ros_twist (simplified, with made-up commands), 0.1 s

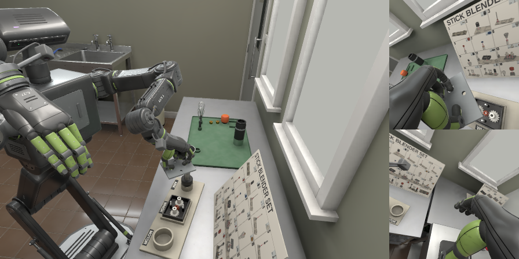R 392 -246 443, 0 0 -100, 100 0 0, 96, tips 15 -12 123, 21 106 124, 4 106 125, -13 107 122, -28 104 102. L 491 56 218, 2 -1 -100, -62 -78 -1, 16, tips 16 -25 107, 17 -68 108, 6 -45 63, -10 -43 56, -22 -42 51. Base. Camera 757 -478 721, -32 80 -51, 92 39 3

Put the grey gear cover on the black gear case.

right_twist: {linear: {x: 0.001, y: 0.004, z: 0.001}, angular: {x: 0.00, y: 0.00, z: 0.00}}
right_gripper: {position: 0.096}
right_thumb: {thumb_x: 0.000, thumb_y: 0.000, thumb_z: 0.000}
right_index: {index_x: 0.000, index_y: 0.000, index_z: 0.000}
right_middle: {middle_x: 0.000, middle_y: 0.000, middle_z: 0.000}
right_ring: {ring_x: 0.000, ring_y: 0.000, ring_z: 0.000}
right_little: {little_x: 0.000, little_y: 0.000, little_z: 0.000}
left_twist: {linear: {x: -0.010, y: -0.018, z: -0.167}, angular: {x: 0.01, y: -0.03, z: 0.69}}
left_gripper: {position: 0.001}
left_thumb: {thumb_x: 0.000, thumb_y: 0.000, thumb_z: 0.000}
left_index: {index_x: 0.000, index_y: 0.000, index_z: 0.000}
left_middle: {middle_x: 0.000, middle_y: 0.000, middle_z: 0.000}
left_ring: {ring_x: 0.000, ring_y: 0.000, ring_z: 0.000}
left_little: {little_x: 0.000, little_y: 0.000, little_z: 0.000}
cmd_vel: {linear: {x: 0.000, y: 0.000}, angular: {z: 0.00}}
